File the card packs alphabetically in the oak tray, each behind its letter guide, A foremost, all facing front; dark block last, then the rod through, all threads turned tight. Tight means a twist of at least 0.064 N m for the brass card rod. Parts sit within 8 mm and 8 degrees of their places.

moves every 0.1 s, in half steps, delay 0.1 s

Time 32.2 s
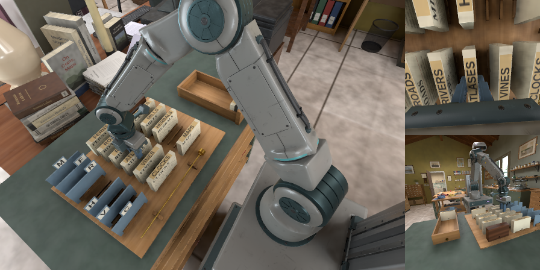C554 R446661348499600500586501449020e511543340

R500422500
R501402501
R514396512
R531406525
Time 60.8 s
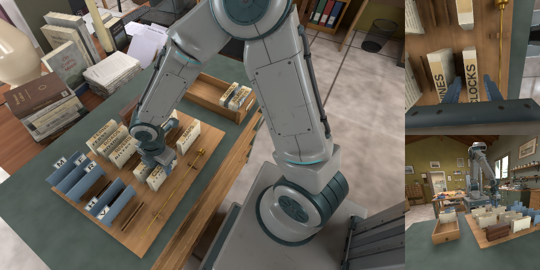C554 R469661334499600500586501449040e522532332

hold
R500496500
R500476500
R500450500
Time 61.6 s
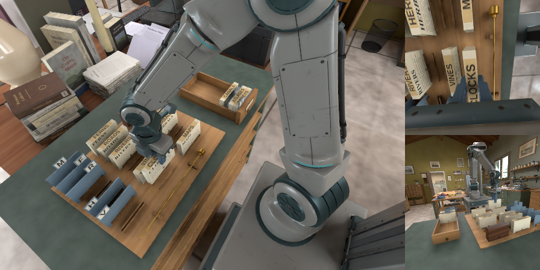C554 R469644335499600500586501449020e532526326

R542442570501502499500
R551476591
R556500600
R558506602503500497500
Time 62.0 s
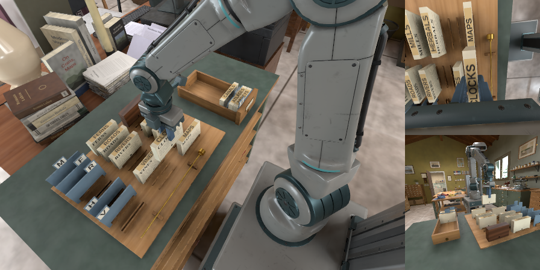C554 R478634350500600501586501449020e542522321

R561508602
R559506600504502499500
R559508600
R559508600503502497500
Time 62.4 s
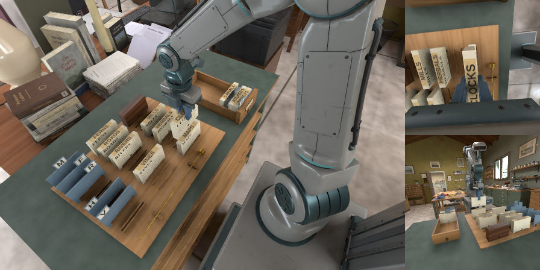C554 R490635371501600503585501448020e545523327

R559506603503500497500
R558506602504500499500
R559508600504502499500
R559510600
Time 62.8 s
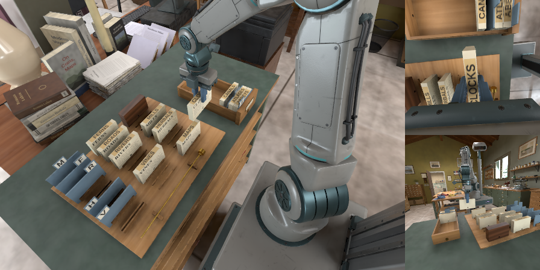C554 R502637392502600505585501448020e548526336

R561516599503502497500e523530558
R561524596
R560528592504500499500
R553530584506500497500
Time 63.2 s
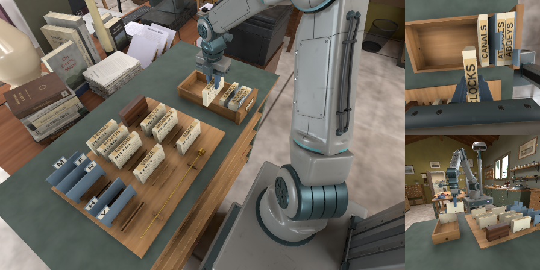C554 R514641413503600506585500447020e553532348

R542524564
R529518544
R515508522
hold
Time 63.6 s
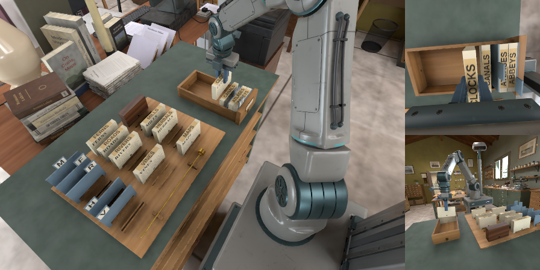C554 R522645425504600508585501447020e555538356

hold
hold
hold
hold
R497508497
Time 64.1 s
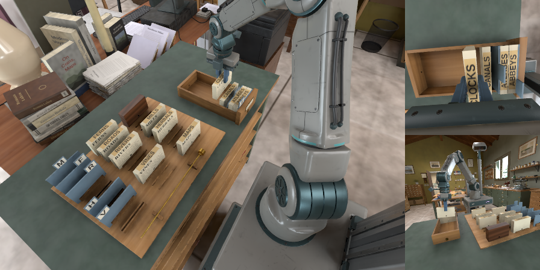C554 R522646426504600508585501447020e555539357

R496518493
R495524491
R495524494
R499528499497500503500
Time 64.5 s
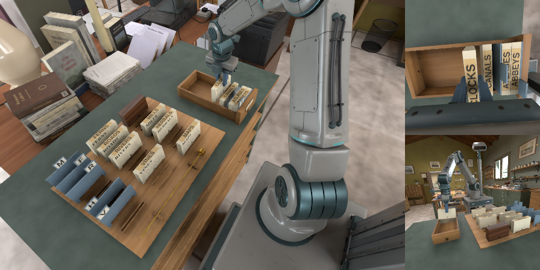C554 R521649424504600508585501447020e554539358

R503536503491500505500
R506544503490500507500
R508544500490500507500
R522530491
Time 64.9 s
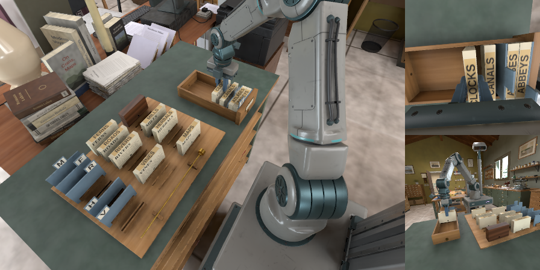C554 R522657425501600503585501447020e556544363

R532514482
R526504481
R512502492
R500506500
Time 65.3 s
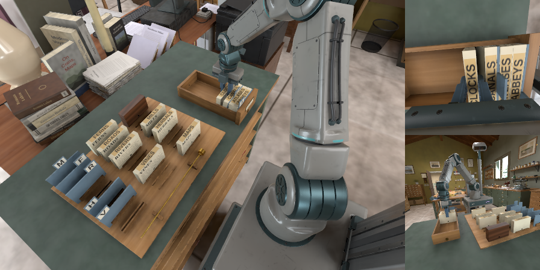C554 R526660422500600502585501447020e559544363

R497508503
hold
hold
hold
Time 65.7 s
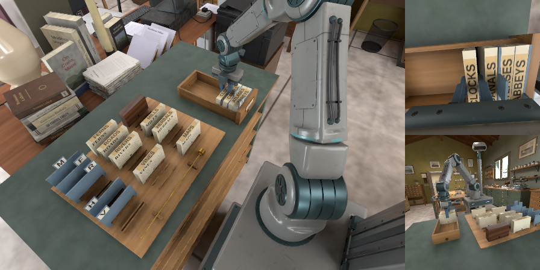C554 R526662423500600501585501447020e558545364

R500500500500500500510
R500500500500500500505
R501496499
R497478494
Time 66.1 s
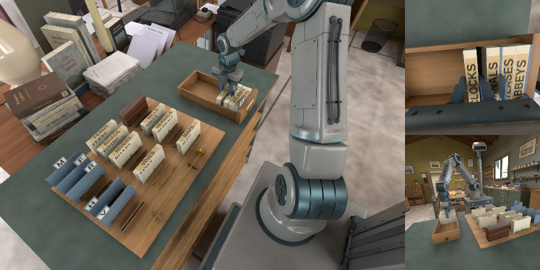C554 R526662423500600501585501447025e558545364

R492454488
R485426481
R477410472
R452426457
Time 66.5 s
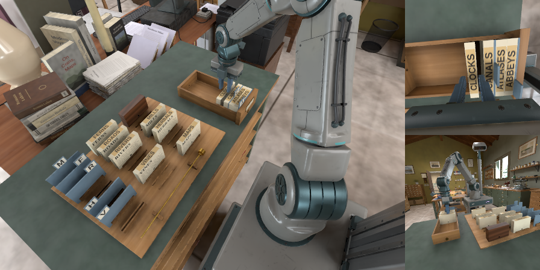C554 R524650420500600502585501447025e559540359

R427454444499500501511
R409480439
R406490439
R405496438
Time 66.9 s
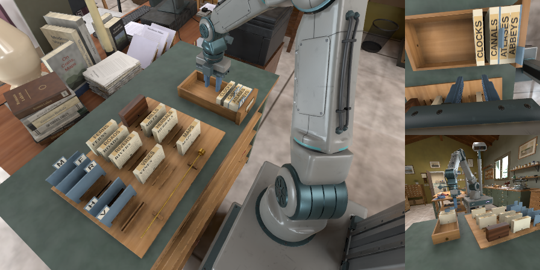C554 R509642408499600501585501447036e554534350

R404498436500498500500
R404498436
R405498438
R405496438
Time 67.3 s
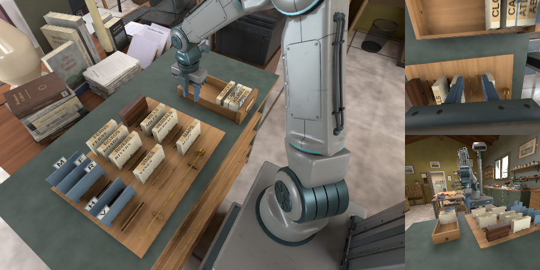C554 R490641395500600501585501447036e545533346

R405498438
R405498438
R405498438500498500500
R405498438
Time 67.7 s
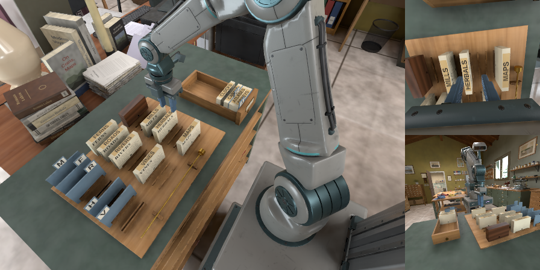C554 R470641382499600501585501447036e535534344

R404498436
R405498438
R405498438
R404498439
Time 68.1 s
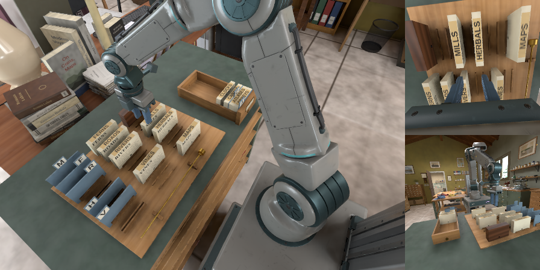C554 R451640368500600501585501448036e524537342

R402498438500498500500
R404498436
R404498436
R405496438
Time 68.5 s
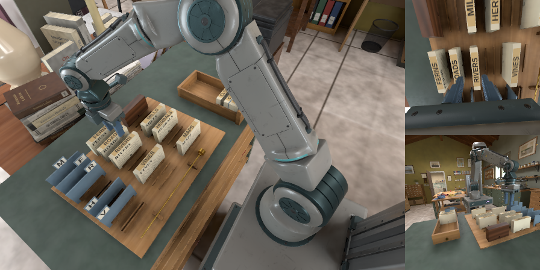C554 R431640355500600501586501449036e511543339

R405498438
R408498438499498501500
R415498442
R434498457
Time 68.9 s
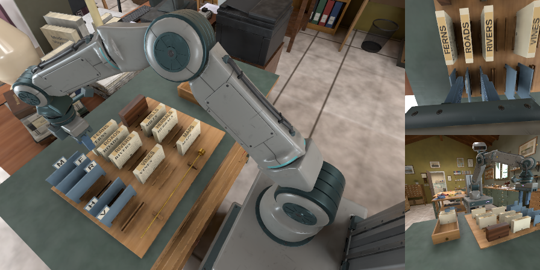C554 R412639342500600500586500449036e497552334

R455500471501500501500
R478500485
hold
hold
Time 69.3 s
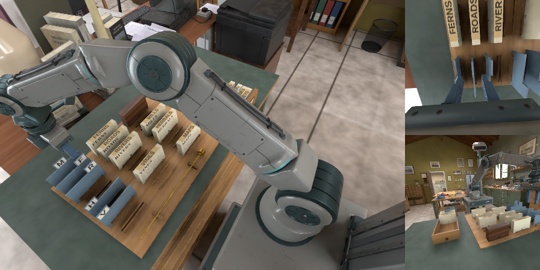C554 R404639336499600500586501449036e489558330

hold
hold
hold
R500516503
R500534503
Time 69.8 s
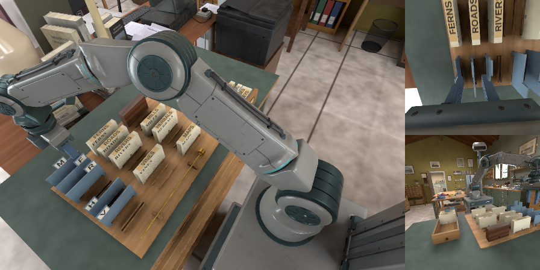C554 R404639336499600500586501449036e489558330

R501552501499500499500
R501556501
R501548501
R500534500
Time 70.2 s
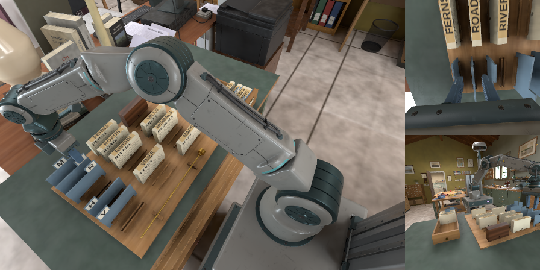C554 R404648337500600500586500449036e487562331

R501518499
hold
hold
hold
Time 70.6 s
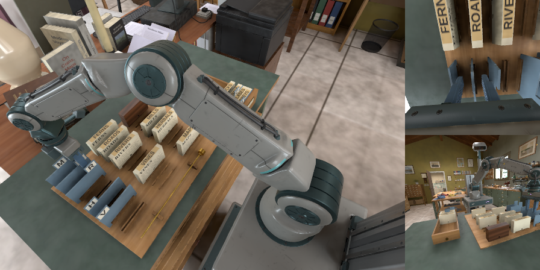C554 R404653337500600500586500449036e486563331

R500500500500500500464
hold
hold
hold
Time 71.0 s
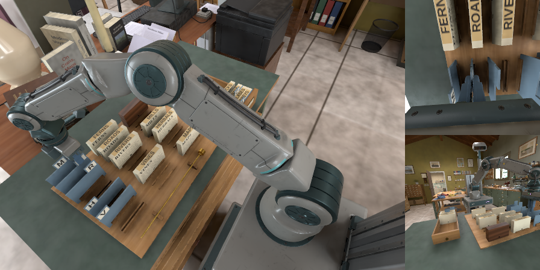C554 R404653337500600500586500449003e486563331

R500486500
R500464500
R500432500
R500406500
R510394508
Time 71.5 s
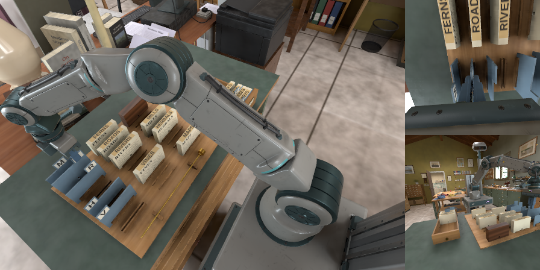C554 R404646337500600500586500449003e488561331

R529398523e539456507
R553422541
R575454559501500499500
R590482566501502499500
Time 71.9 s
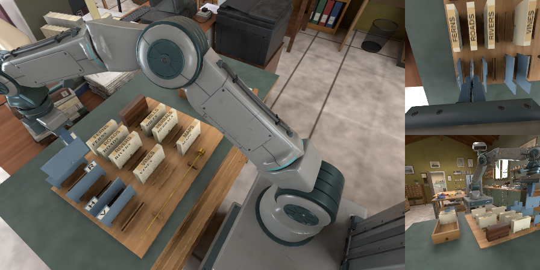C554 R409626341499600500586501449003e496551331

R596494572
R597498574501502499500
R596498572
R595498571
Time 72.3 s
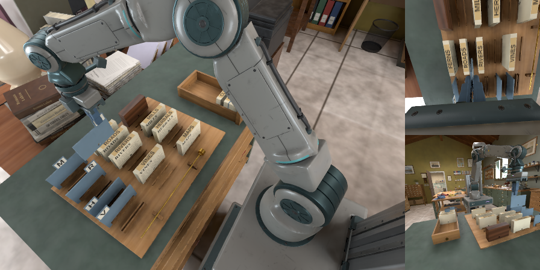C554 R428624356500600502586501448003e511541336

R595496571501500499500
R596498572503500497500
R595498571
R595498571
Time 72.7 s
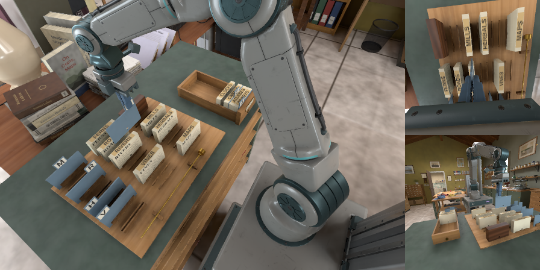C554 R448623371501600503586501448003e524535338

R596498572501502499500
R596498572
R595498571
R595498571501500499500
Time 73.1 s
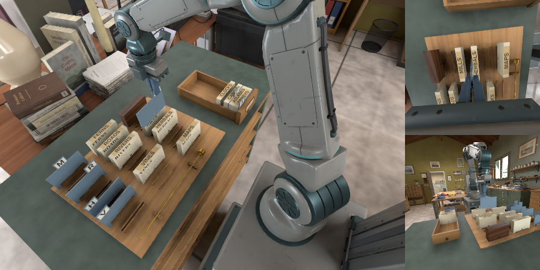C554 R467623386502600504585501448003e534531339

R595498571503500497500
R593500572
R593504572503502497500
R593514572
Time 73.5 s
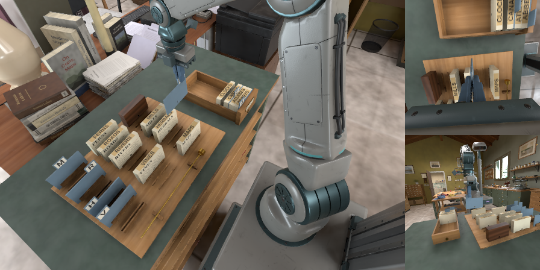C554 R486623401503600505585501448003e542530341

R593522569e537510529
R592530568503500500500e537516534
R589536568504500499500
R588536566
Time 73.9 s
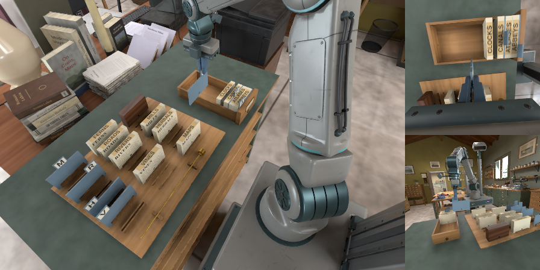C554 R505627416503600507585501447003e550532347

R583536565501502499500
R574530554501502499500
R553524541
R532512523
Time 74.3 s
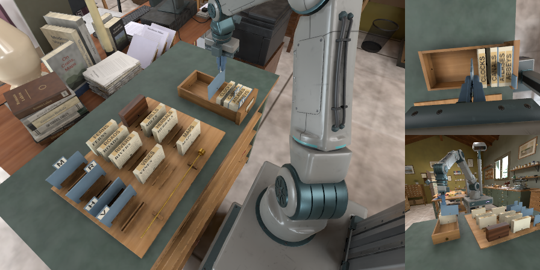C554 R522634429504600508584501446003e555537354

R512504510
hold
hold
hold
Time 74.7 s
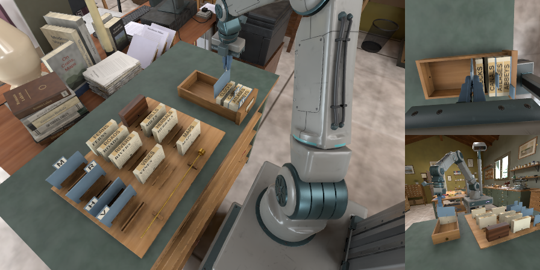C554 R526636432505600509584501446003e557538356

hold
R499510496
R497520494
R496526493
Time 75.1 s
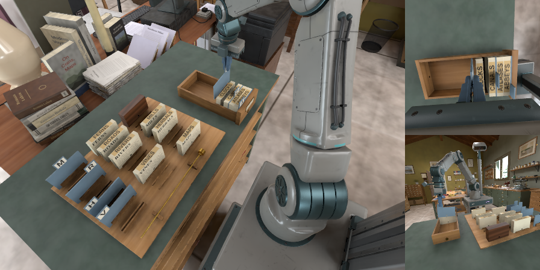C554 R526637432505600509584501446003e556538356

R497526494
R500532500497500503500
R504540504491500505500
R505548506487500506500
